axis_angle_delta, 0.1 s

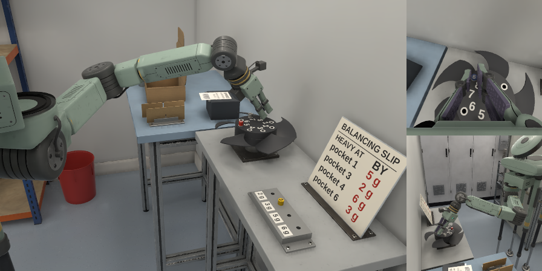R 883 55 124, 62 -1 -78, -1 -100 0, 12. Camera 212 -692 535, 46 76 -45, 86 -52 1

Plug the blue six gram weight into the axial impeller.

position: 0.0 0.0 -0.1; rotation: -0.12 0.99 -0.01 0.1; gripper: 2.2
